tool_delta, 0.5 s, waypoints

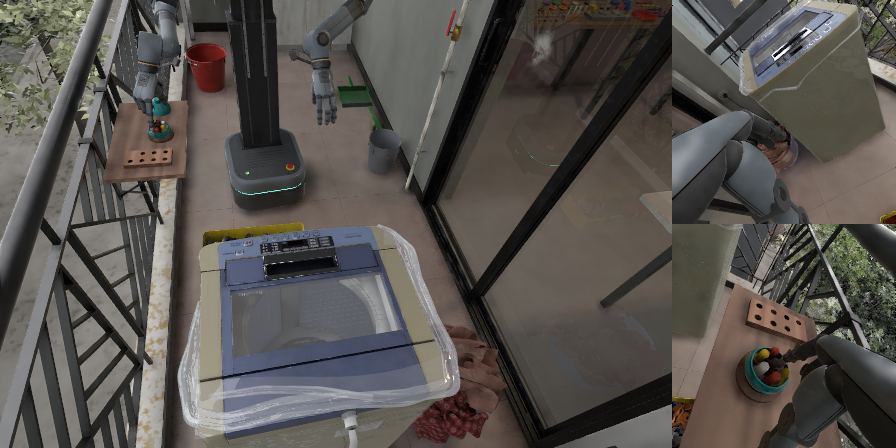R -563 888 1189, 3 100 8, -24 8 -97, 73, tips 16 -13 122, 29 109 122, 6 44 75, -13 40 66. L 12 823 1178, 0 100 0, -29 0 96, 96, tips 17 13 122, 29 -106 123, 6 -107 125, -18 -107 121. Base. Camera 1770, 7 77 63, 100 -9 0

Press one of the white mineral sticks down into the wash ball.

R499499511504499500496t500500500i499491503m500500500r500500499 L502498501500500500500 B500500500
